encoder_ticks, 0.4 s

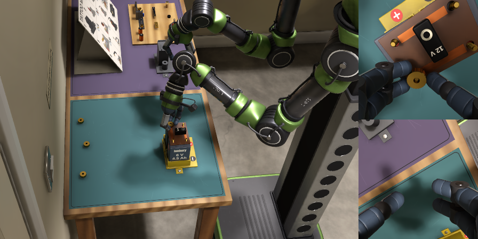R joints 2 -9 135 -16 -89 -160, 422 -262 172, 0 0 -100, -90 44 0, 30, tips 0 -24 146, 12 23 147, -12 23 146. L joints -36 13 102 -42 -109 -106, 484 15 128, -1 -1 -100, 59 81 -1, 16, tips 0 17 145, 12 -15 146, -12 -16 146. Torso joints 709. Base. Camera 677 1080 1365, -14 -65 -75, -99 14 6
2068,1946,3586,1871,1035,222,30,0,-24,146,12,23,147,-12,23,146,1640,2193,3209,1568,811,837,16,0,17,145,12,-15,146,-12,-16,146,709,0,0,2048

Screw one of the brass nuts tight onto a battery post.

2068,1945,3588,1871,1035,222,30,0,-25,146,12,23,147,-12,23,147,1653,2139,3281,1664,987,586,0,0,0,137,12,-3,140,-12,-3,141,709,0,0,2048
